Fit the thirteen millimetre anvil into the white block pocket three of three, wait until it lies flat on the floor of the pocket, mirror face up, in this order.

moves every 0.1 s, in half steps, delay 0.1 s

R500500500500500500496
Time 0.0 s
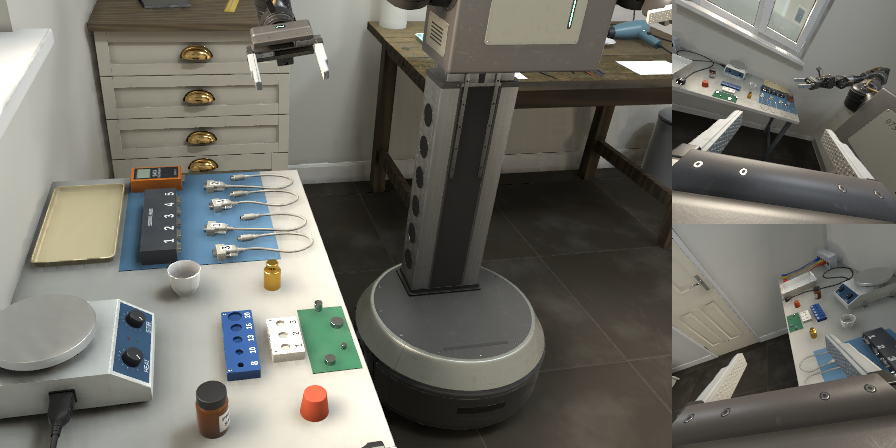C531 R485595528524540411403515481110e466531642 L630561505403526503497477597110e728578546

R499508493
R500522480504502502487
R502536453508506504500
R507544424511508504491
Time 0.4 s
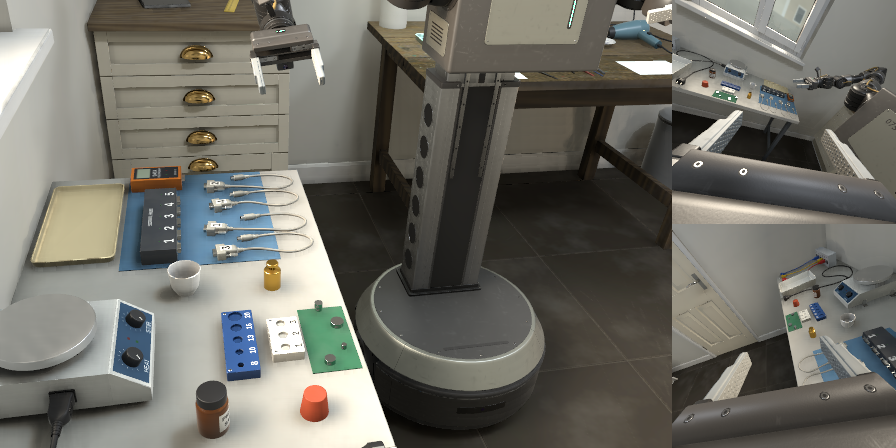C531 R485598526522542412403515482096e464532640 L630561505403526503497477597110e728578546

R514546403512508506500
R518544395512508506491
R522542397513510507500
R523540399515510506490
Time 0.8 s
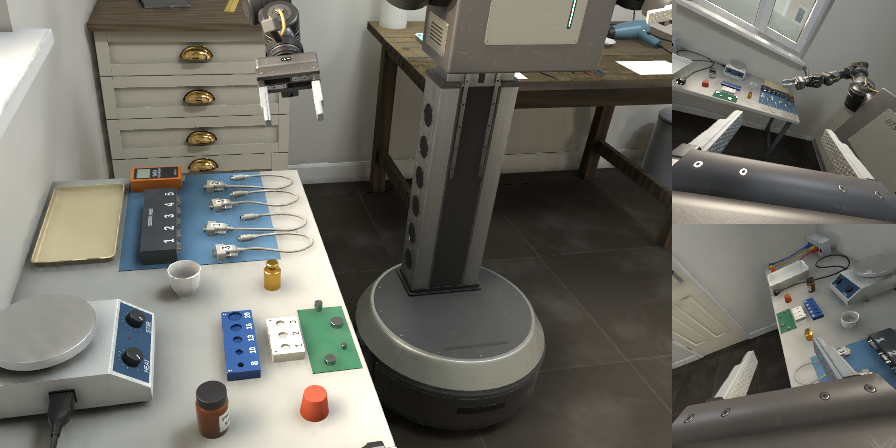C531 R487607506516550415401512489078e451538616 L630561504403526503497477597110e728578546

R521540400514510505500
R520540399512510506491
R521542400513510507500
R521544400513510507490
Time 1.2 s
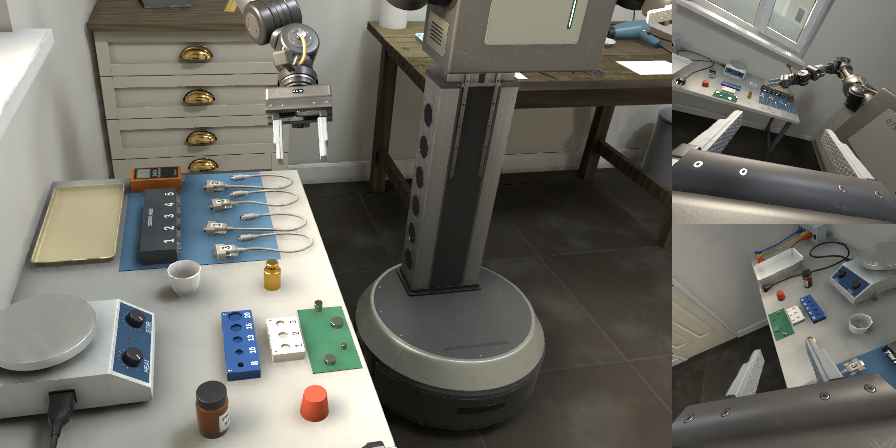C531 R492616485508558419400509496059e446546588 L630561505403526503497477597110e728578546

R522546404512510506500
R524552403512510506495
R522558410515510506500
R520564414515510506500
